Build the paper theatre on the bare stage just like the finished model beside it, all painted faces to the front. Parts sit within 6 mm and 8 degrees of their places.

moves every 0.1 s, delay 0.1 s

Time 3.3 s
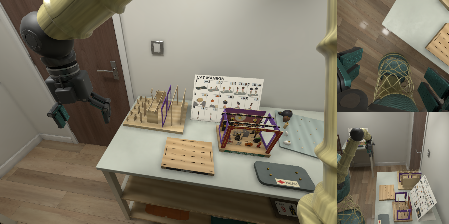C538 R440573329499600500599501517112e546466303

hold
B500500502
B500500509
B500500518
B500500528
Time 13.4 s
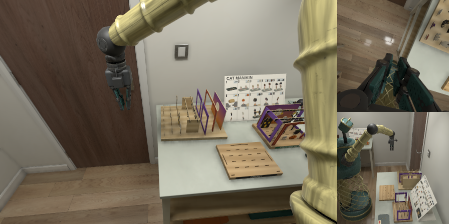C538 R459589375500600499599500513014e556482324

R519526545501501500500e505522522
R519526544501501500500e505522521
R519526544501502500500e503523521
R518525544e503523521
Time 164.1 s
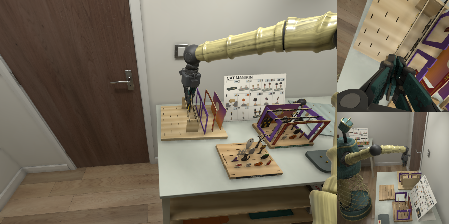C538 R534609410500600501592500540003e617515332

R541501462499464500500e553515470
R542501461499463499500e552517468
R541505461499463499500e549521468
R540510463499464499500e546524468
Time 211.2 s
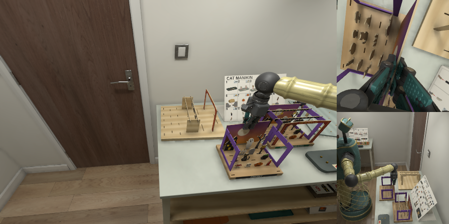C538 R600626379499600500491500600003e674558286

R503502499
hold
R500502499
R500502499
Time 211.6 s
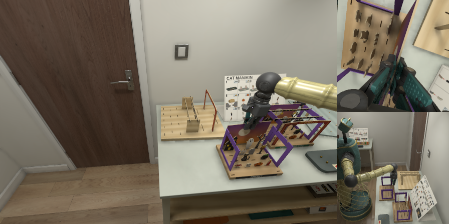C538 R600626379500600500491500600003e674558285

R500502498
hold
hold
R500502498
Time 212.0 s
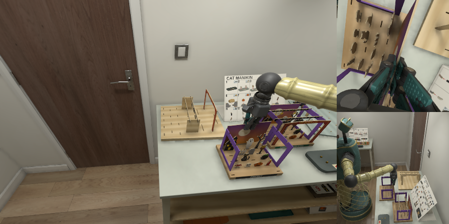C538 R600626379500600501491499600003e674559285

R499502498
R498502498
R498501498
hold
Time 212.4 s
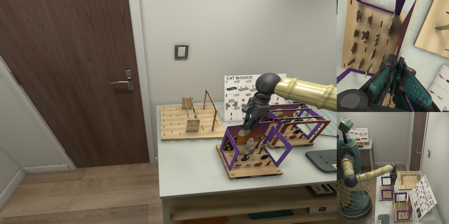C538 R600627378501600501491499600003e674559285

R500502500
hold
R500503500
hold
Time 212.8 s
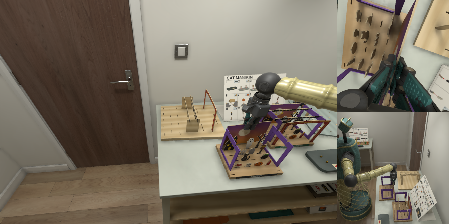C538 R600627378501600501491499600003e674558285

R499503499
R498502499
R498502498
R498502499
R497501499
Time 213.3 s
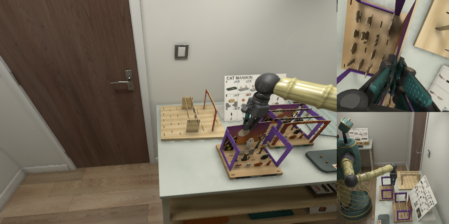C538 R599627378501600501491499600003e674558285

R497501500
R498502500
R499501501
R498501501
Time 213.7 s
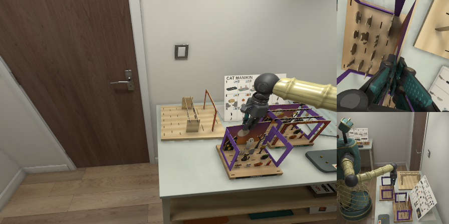C538 R599627378501600501491499600003e674558286

hold
R499502501
R500502501
R500501501
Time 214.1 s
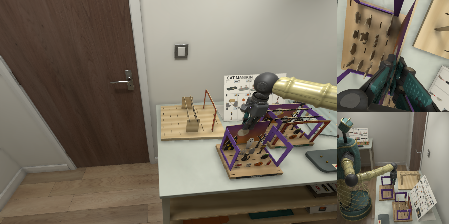C538 R599627379500600500491500600003e673557287

R500501501
R501502501
R502502501
R502502500
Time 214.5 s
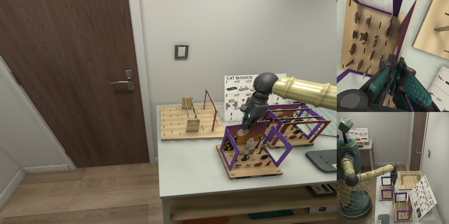C538 R599627380500600500491500600003e674557287

R503502500
R503502500
R504502500
hold
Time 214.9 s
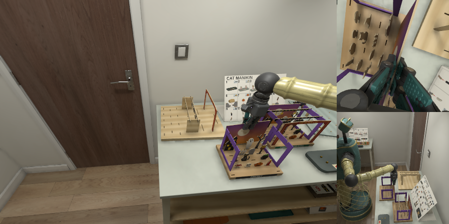C538 R600627380499600500491500600003e674558286

R502502500
hold
R502501499
hold
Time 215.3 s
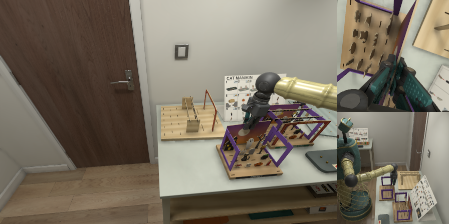C538 R600627379499600500491500600003e674558285

R501502499
R500502498
R499502498
hold
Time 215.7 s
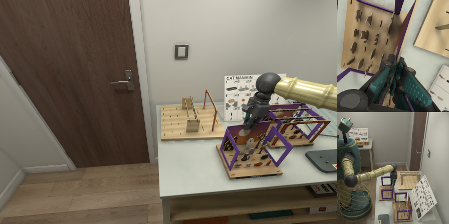C538 R600627379500600500491500600003e674558285

R500501499
R499501498
R499502498
R498502498
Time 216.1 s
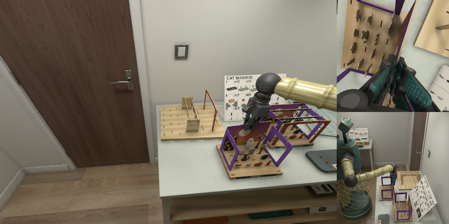C538 R600627378500600501491499600003e674558285

R498502498
hold
R499501499
R500501500
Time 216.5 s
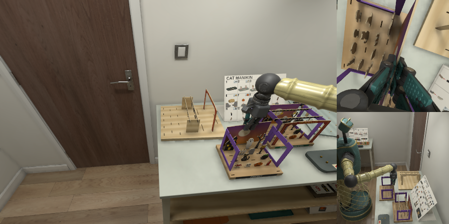C538 R600627378500600501491499600003e674558285

R500502500
hold
R499503499
R498502499
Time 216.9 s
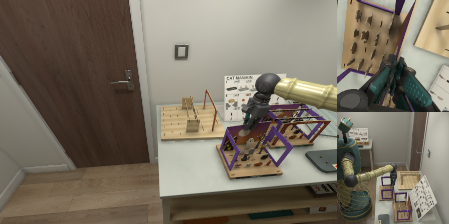C538 R600627378500600501491499600003e674558285

R497502498
hold
R497502500
R498502500
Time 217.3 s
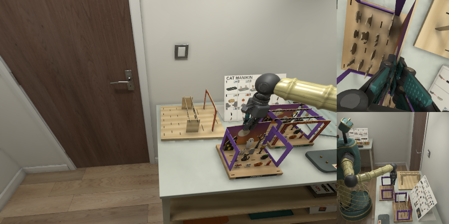C538 R599627378500600501491499600003e674558285

R500502499
hold
hold
R500501500
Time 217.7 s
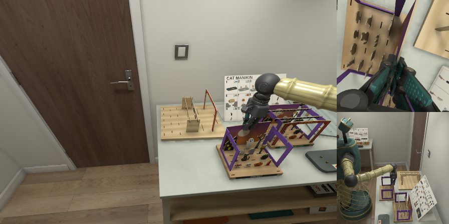C538 R599627378500600501491499600003e674558285

hold
R499502501
R499502501
hold
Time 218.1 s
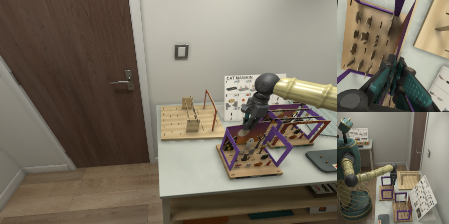C538 R599627379500600500491500600003e674557286

R500502501
R501502501
R501502500
R501502499500502500500
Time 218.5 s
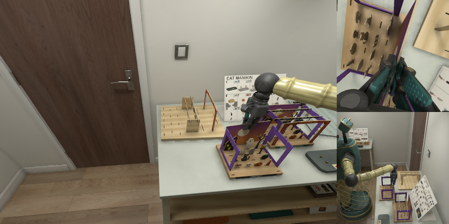C538 R599627379500600500491500600003e674557286

R501502499
R501502499500500500500
R501502500
R501502500500499499500
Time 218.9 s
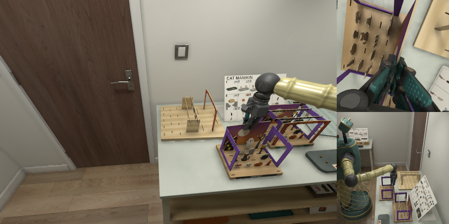C538 R600627379499600500492499600003e674558285

R501502500500498499500
hold
R501502499499501500500
R500502499499502500500
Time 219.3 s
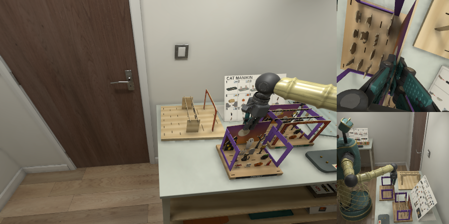C538 R600627379499600500491500600003e674558285

R499502500500503499500
R499502499500501499500
hold
R500501500500500500500
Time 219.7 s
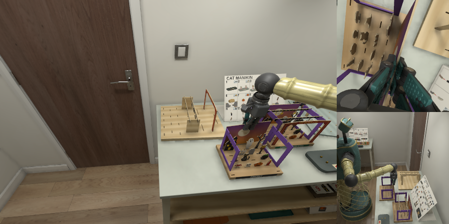C538 R600627379500600501492499600003e674558285

R499502501
R499502500499499500500
R500502500499498500500
hold
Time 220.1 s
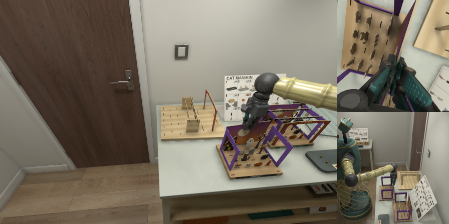C538 R599627379500600500491500600003e674557286

R500502500500501500500
R501502500500502500500
R501502499500502500500
R501502499500502500500
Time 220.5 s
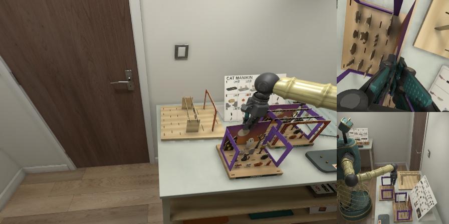C538 R600627379500600500492500600003e674557286

R502502499500501500500
hold
R501502499
R500502498
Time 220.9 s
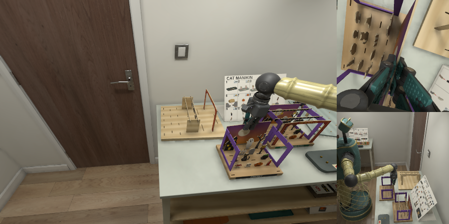C538 R600627379499600500492500600003e674558285

hold
R500502499
R499502500
hold
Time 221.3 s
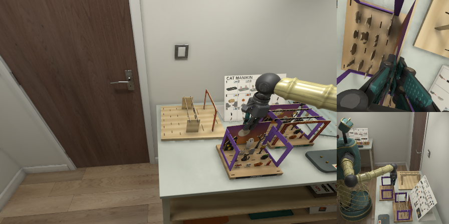C538 R600627379500600501492499600003e674558285

R499502500
R498502500
hold
R499502501
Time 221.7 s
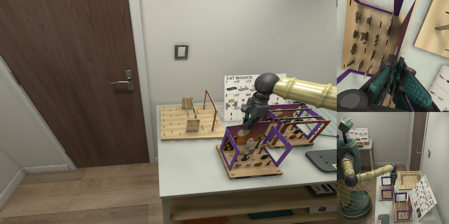C538 R599627379500600500492500600003e674557286

hold
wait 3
R500502500
R501502499
hold
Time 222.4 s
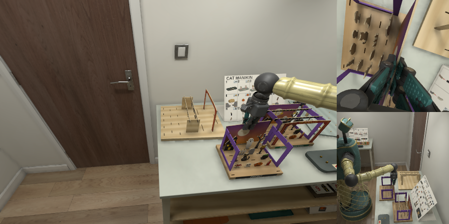C538 R599627379500600500492500600003e674557286

R502502498
hold
R502502499
R502502498
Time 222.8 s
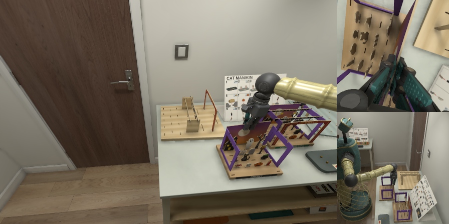C538 R600627379499600500492500600003e674558285

R501502498
R500502499
hold
R500502499
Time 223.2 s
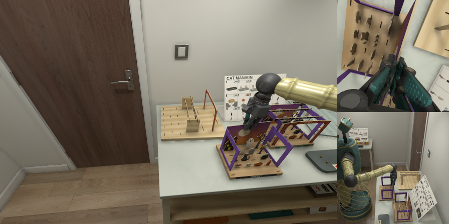C538 R600627379499600501492499600003e674558285

R499502498
R498502499
hold
R499502500
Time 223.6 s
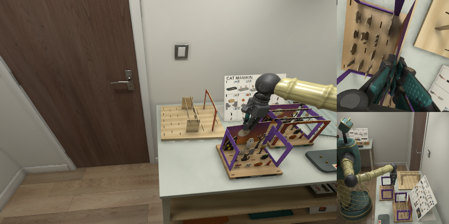C538 R599627378500600501492499600003e674558285

hold
hold
R499500500499500501500
R499501500499499501500
